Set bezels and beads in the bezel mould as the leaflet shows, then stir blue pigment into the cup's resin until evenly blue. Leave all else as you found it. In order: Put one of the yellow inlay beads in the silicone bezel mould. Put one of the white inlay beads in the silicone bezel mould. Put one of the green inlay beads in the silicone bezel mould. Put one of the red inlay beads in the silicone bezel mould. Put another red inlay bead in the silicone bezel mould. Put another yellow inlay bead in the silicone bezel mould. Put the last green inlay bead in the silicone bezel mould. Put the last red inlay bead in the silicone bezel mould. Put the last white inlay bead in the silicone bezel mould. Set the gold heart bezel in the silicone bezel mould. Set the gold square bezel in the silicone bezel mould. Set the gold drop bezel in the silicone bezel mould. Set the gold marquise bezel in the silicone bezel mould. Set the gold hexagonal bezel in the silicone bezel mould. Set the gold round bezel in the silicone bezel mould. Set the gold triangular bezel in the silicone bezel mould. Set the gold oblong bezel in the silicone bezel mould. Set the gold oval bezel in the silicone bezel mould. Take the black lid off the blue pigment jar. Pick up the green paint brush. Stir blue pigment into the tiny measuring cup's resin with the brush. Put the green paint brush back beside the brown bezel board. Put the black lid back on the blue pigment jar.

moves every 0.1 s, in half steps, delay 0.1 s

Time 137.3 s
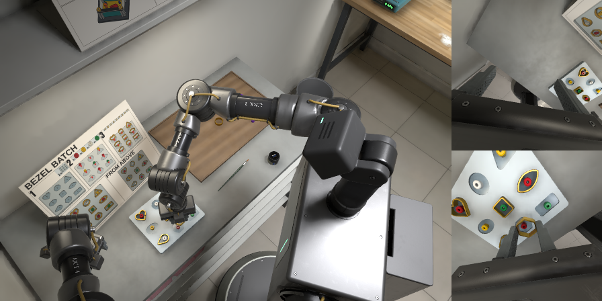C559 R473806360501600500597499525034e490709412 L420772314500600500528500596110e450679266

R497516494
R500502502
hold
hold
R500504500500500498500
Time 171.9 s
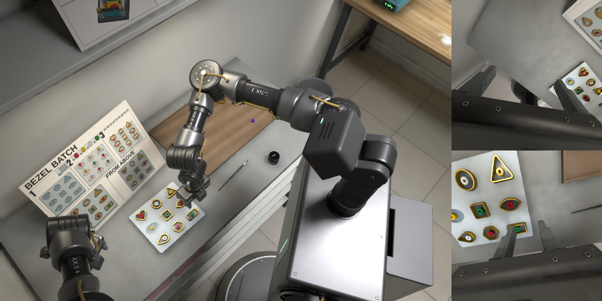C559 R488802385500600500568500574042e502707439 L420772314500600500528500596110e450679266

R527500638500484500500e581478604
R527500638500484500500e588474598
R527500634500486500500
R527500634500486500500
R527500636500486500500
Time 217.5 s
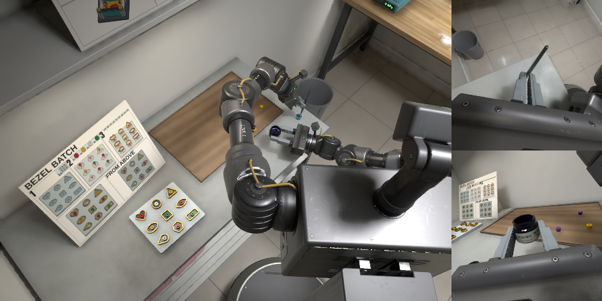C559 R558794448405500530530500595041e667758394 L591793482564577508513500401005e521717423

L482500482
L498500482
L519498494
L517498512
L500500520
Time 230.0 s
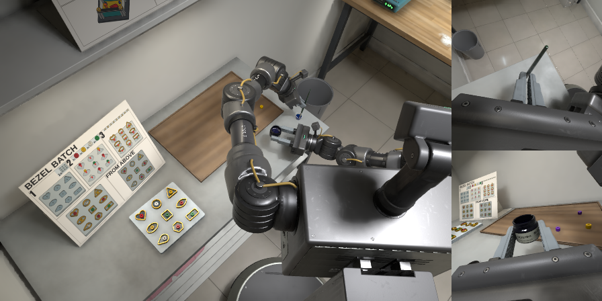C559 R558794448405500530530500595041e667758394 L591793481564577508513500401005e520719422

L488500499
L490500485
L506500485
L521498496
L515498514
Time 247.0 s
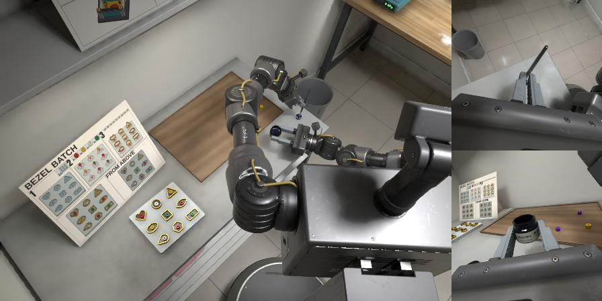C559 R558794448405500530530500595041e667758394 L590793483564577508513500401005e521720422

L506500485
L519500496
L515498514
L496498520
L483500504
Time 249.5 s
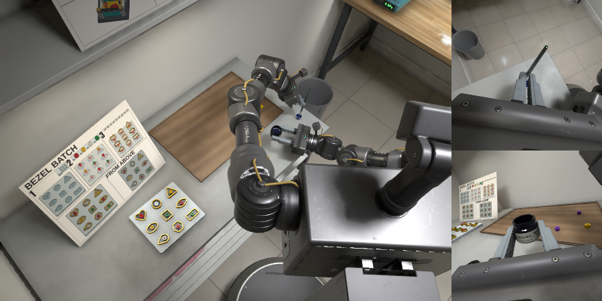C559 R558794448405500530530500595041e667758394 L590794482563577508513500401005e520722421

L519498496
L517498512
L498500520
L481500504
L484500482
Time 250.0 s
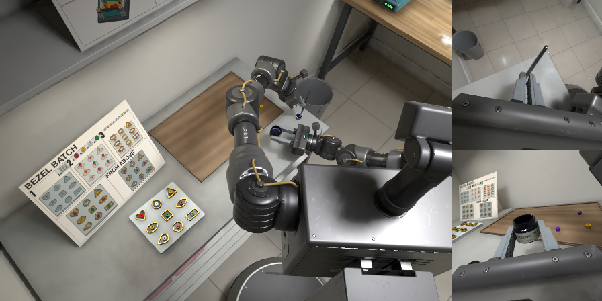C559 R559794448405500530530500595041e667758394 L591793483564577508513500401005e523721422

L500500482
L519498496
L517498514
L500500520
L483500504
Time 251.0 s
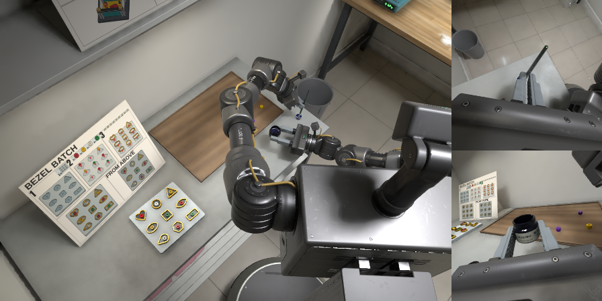C559 R557794448405500530530500595041e667758394 L591793481564576508513500401005e522722421

L483500506
L482500484
L500498480
L519496494
L517498512
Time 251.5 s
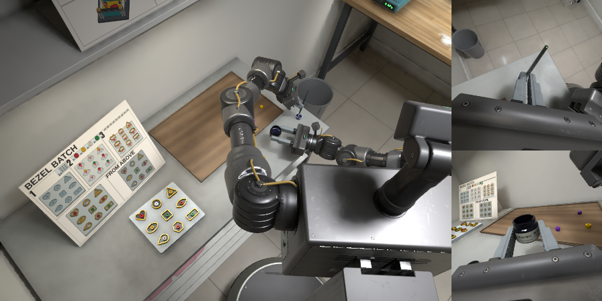C559 R557794448405500530530500595041e667758394 L590793480564576509513500401005e520722421

L498502520
L483502504
L484500484
L500498482
L519496496
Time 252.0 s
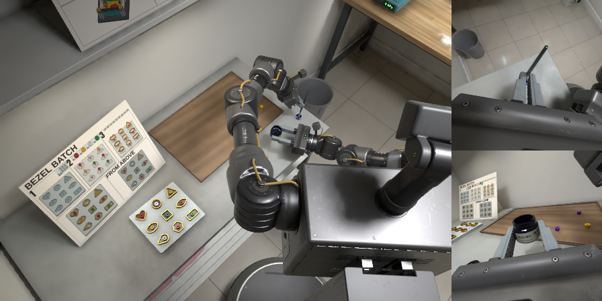C559 R558794448405500530530500595041e667758394 L589794481564577509513500401005e519722421

L517500512
L500502520
L483502504
L484498484
L500498482
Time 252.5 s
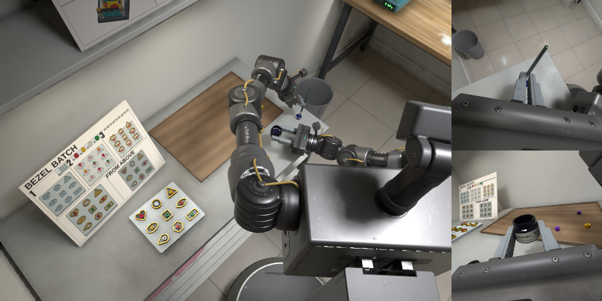C559 R559794448405500530530500595041e667758394 L590794482563577508513500401005e520722421

L519498496
L517500512
L498500520
L483500504
L482498484
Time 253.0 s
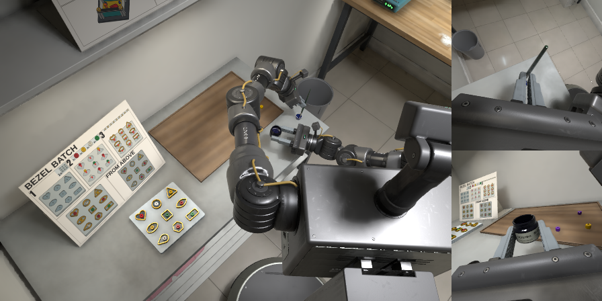C559 R559794448405500530530500595041e667758394 L591794483564577508513500401005e523721422

L500498482
L519498494
L519500512
L498502520
L483500504
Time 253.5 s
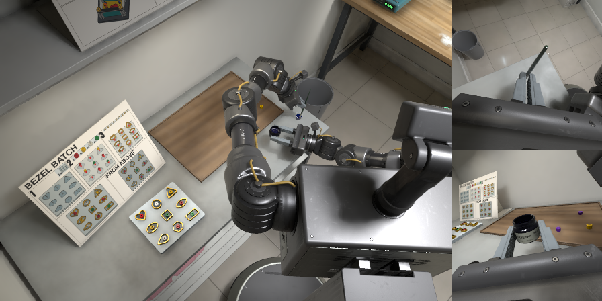C559 R558794448405500530530500595041e667758394 L591793482564577508513500401005e524721422

L482500484
L496498483
L511498495
L518498504
hold
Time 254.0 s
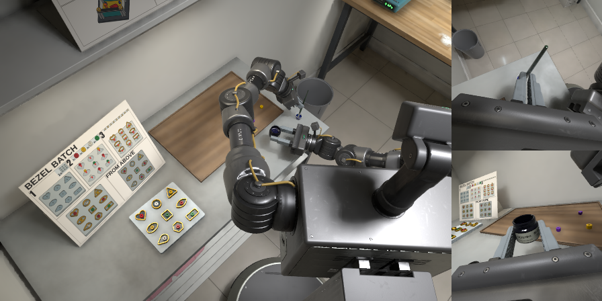C559 R557794448405500530530500595041e667758394 L590793481564576508513500401005e521722421

L504500502
hold
hold
hold
hold
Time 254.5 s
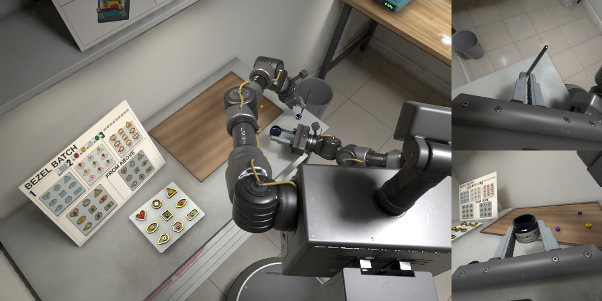C559 R558794448405500530530500595041e667758394 L591793481564577508513500401005e522722421

hold
hold
hold
L498500500
L495500508
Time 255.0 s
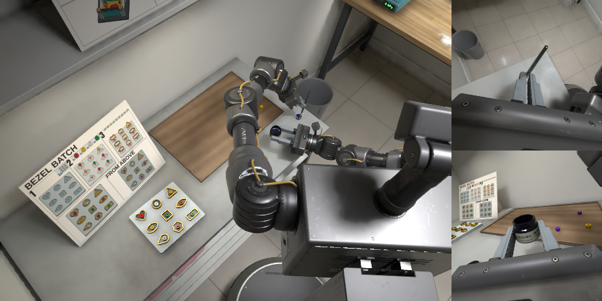C559 R558794448405500530530500595041e667758394 L591793481564577508513500401005e522722421

L493500511
L490498499
L490498483
L502500484
L518500498
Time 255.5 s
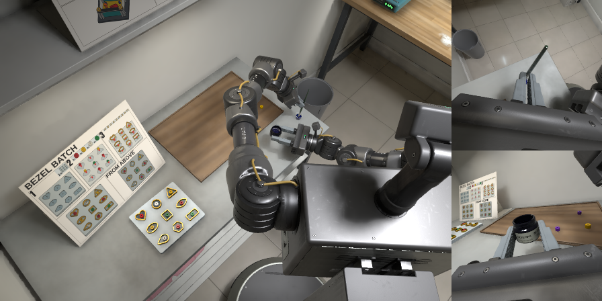C559 R558794448405500530530500595041e667758394 L589793481564577509513500401005e519723421

L515500514
L498498522
L483500504
L484500482
L500500480
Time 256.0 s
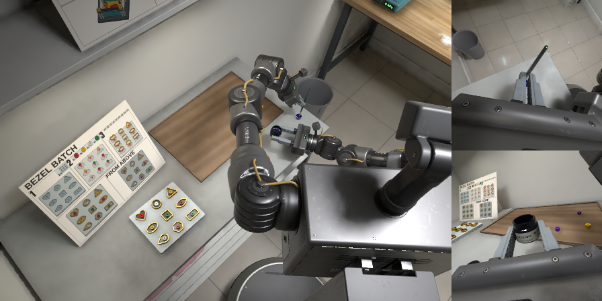C559 R558794448405500530530500595041e667758394 L590794482563577508513500401005e521722421

L519498494
L517498514
L498500522
L483500504
L484500482
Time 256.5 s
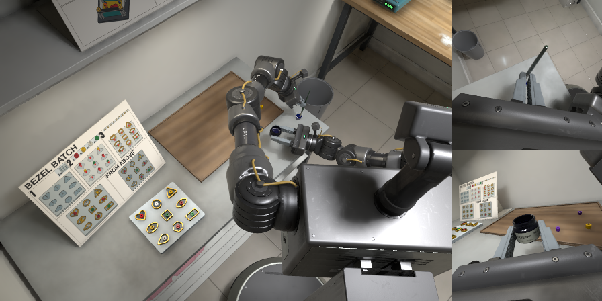C559 R559794448405500530530500595041e667758394 L591794483564577508513500401005e524721422

L500498482
L519498494
L517498514
L498500520
L483500504
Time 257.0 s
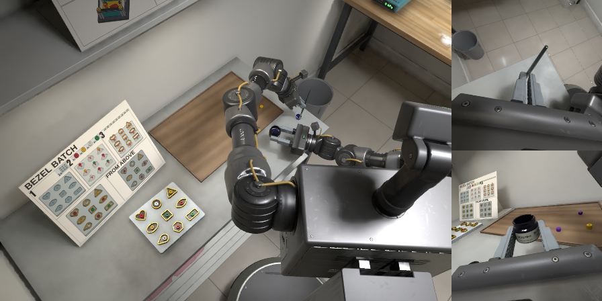C559 R558794448405500530530500595041e667758394 L591793482564577508513500401005e524722421

L482500482
L500500482
L519498494
L519498514
L498500520
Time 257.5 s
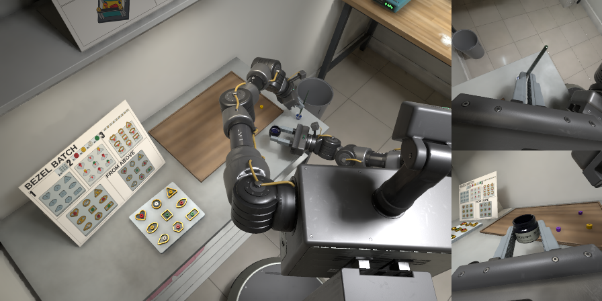C559 R557794448405500530530500595041e667758394 L591793481564576508513500401005e523722421

L483500504
L482500484
L500500482
L519498494
L517498512
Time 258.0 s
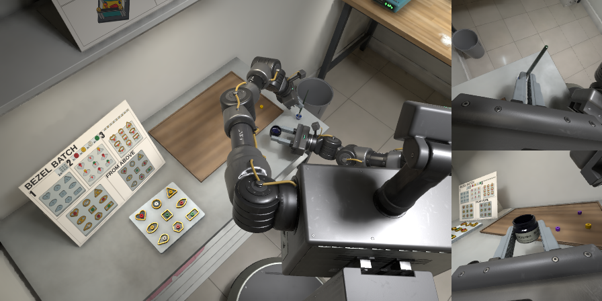C559 R557794448405500530530500595041e667758394 L590793480564576509513500401005e521723421

L500500520
L483502504
L482500484
L500498482
L521498494
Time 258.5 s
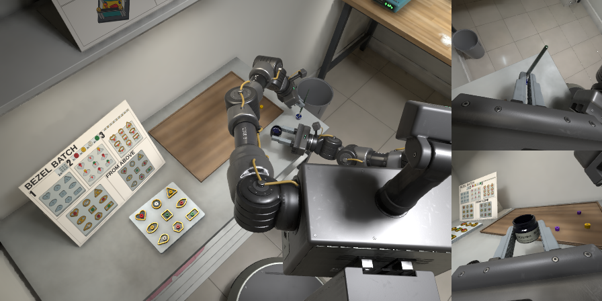C559 R558794448405500530530500595041e667758394 L589794481563577509513500401005e520724421

L517498514
L498500522
L483500504
L484500482
L500500482
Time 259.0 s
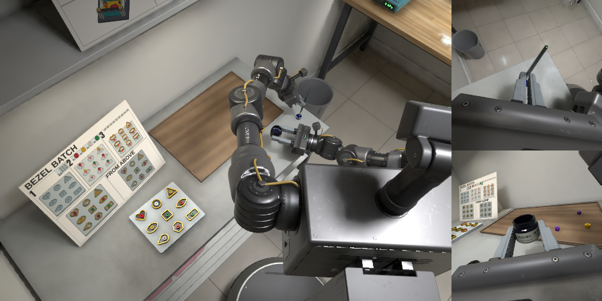C559 R559794448405500530530500595041e667758394 L590793482563577508513500401005e521723421

L519498496
L517498514
L500500520
L483502504
L482500482
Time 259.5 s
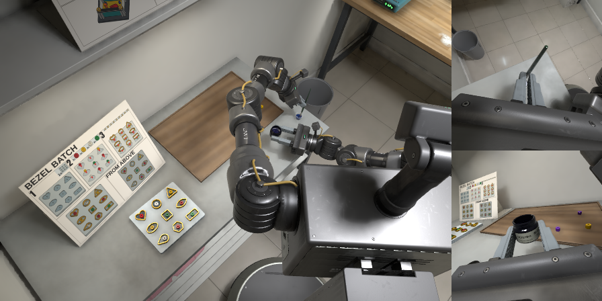C559 R559794448405500530530500595041e667758394 L591793483564577508513500401005e524722421

L500498482
L519498494
L517498514
L498500520
L483500504
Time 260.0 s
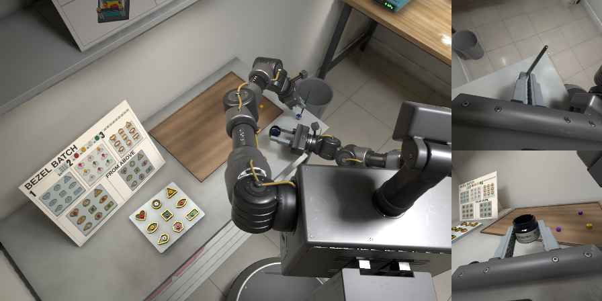C559 R558794448405500530530500595041e667758394 L591793482564577508513500401005e525722421

L482502482
L500500482
L519498496
L517498514
L500500520
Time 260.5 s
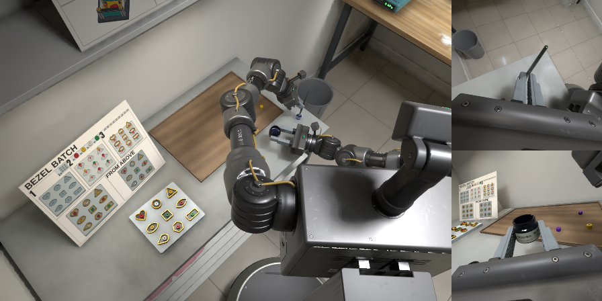C559 R557794448405500530530500595041e667758394 L591793481564576508513500401005e523723421

L485500504
L484500482
L498500482
L519498496
L517498512
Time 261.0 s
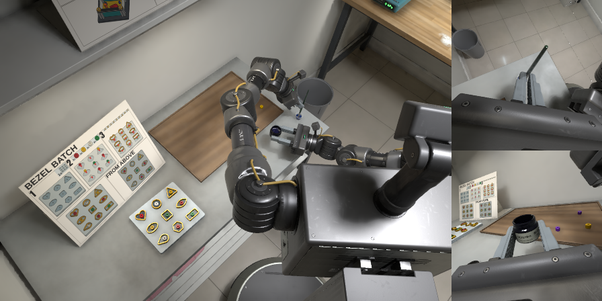C559 R557794448405500530530500595041e667758394 L590793480564576509513500401005e522724421

L498500520
L483500504
L484500482
L500500482
L519498496
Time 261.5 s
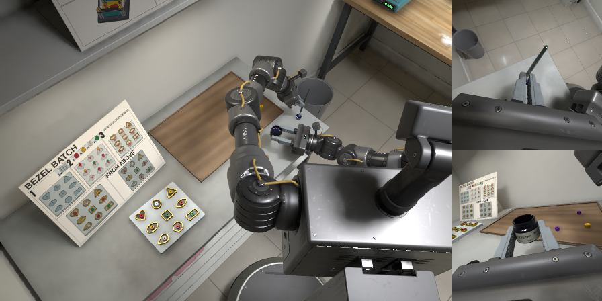C559 R558794448405500530530500595041e667758394 L589794481563577508513500401005e520724420

L517498514
L498500520
L483500504
L482500482
L496500483
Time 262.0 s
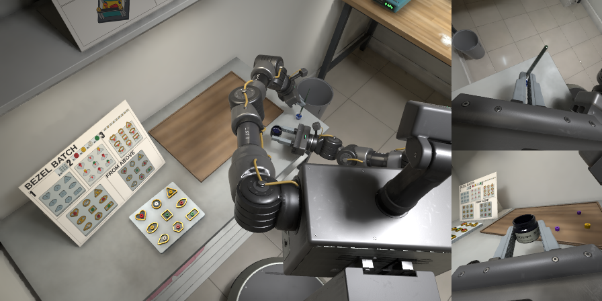C559 R559794448405500530530500595041e667758394 L590794482563577508513500401005e522723421

L510498497
L520498504
hold
hold
hold
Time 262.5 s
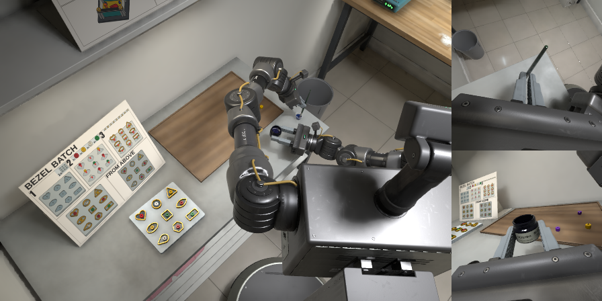C559 R559794448405500530530500595041e667758394 L592793481564577508513500401005e523723421

hold
hold
hold
hold
hold
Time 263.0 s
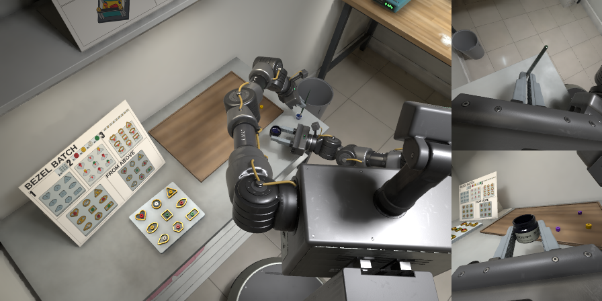C559 R558794448405500530530500595041e667758394 L591793481564577508513500401005e523723421

hold
hold
hold
L497500508
L491500511
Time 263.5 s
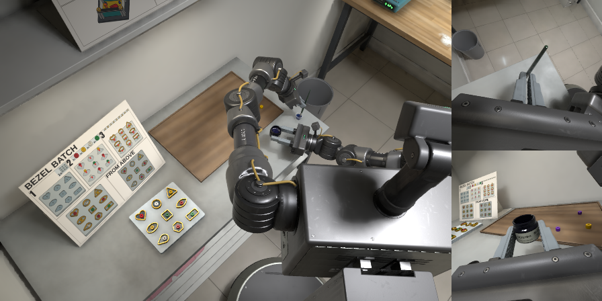C559 R558794448405500530530500595041e667758394 L591793481564577508513500401005e523723421

L488500501
L490500483
L504500484
L518498498
L513500513
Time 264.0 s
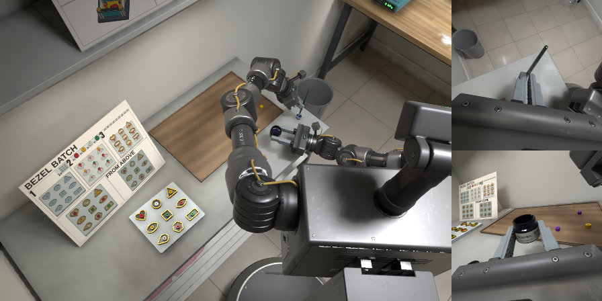C559 R558794448405500530530500595041e667758394 L590793480564577509513500401005e522724421

L496500520
L483500504
L486500482
L502500480
L519496496
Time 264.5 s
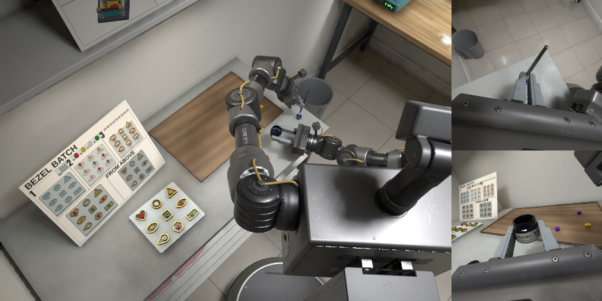C559 R558794448405500530530500595041e667758394 L589794481563577509513500401005e520724420

L515498514
L498500520
L483502504
L484500482
L500500482
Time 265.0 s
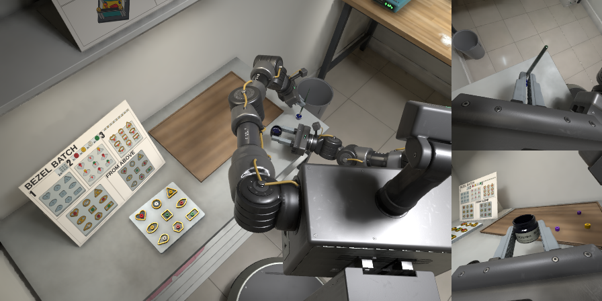C559 R559794448405500530530500595041e667758394 L590794482563577508513500401005e522724421

L519498496
L517498514
L500500520
L483500504
L484500482
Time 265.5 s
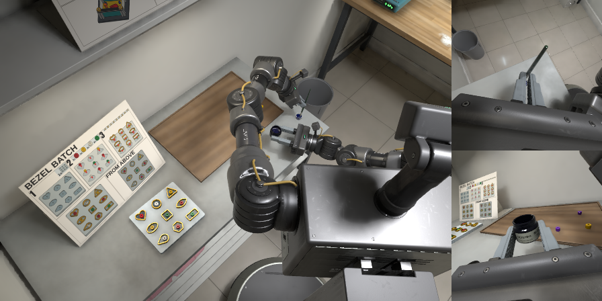C559 R559794448405500530530500595041e667758394 L591793483564577508513500401005e525722421

L500500482
L519498496
L517500514
L498500520
L483500504
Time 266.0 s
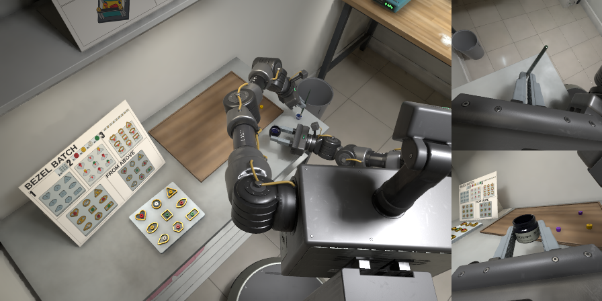C559 R558794448405500530530500595041e667758394 L591794482564577508513500401005e526723421

L482498482
L498500482
L519498496
L517500512
L500500520
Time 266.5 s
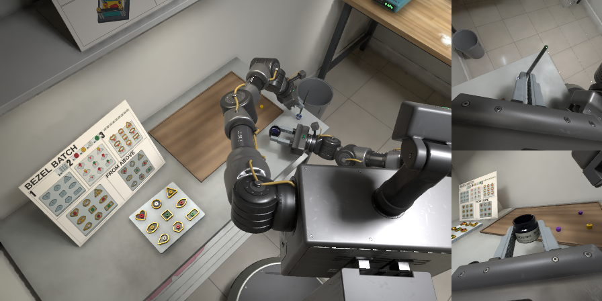C559 R557794448405500530530500595041e667758394 L591793481564576508513500401005e524724421

L483500504
L484498482
L498500482
L519498496
L517500514
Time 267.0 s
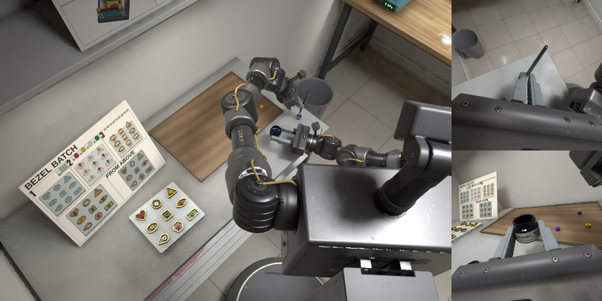C559 R557794448405500530530500595041e667758394 L590793480564576509513500401005e522725420

L500500520
L483500504
L484498482
L498500480
L519498496
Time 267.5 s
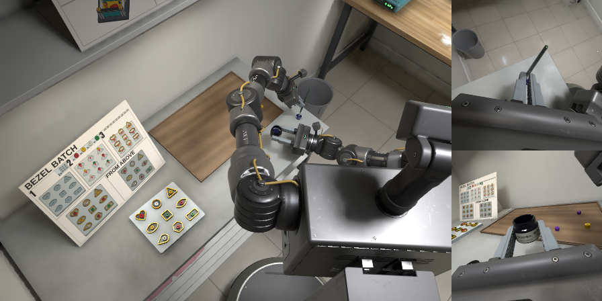C559 R558794448405500530530500595041e667758394 L589794481563577509513500401005e521725420

L517498514
L500500520
L483502504
L484500484
L498498482
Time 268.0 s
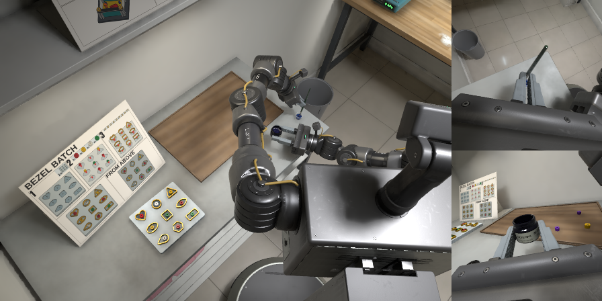C559 R559794448405500530530500595041e667758394 L590794482563577508513500401005e523724421

L519498496
L517498512
L500500520
L483500504
L484500484e463524488
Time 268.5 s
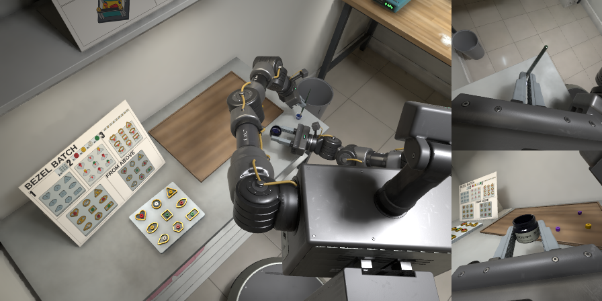C559 R559794448405500530530500595041e667758394 L591793483564577508513500401005e526723421

L498500482
L519498494
L517498512
L500500520
L483500504
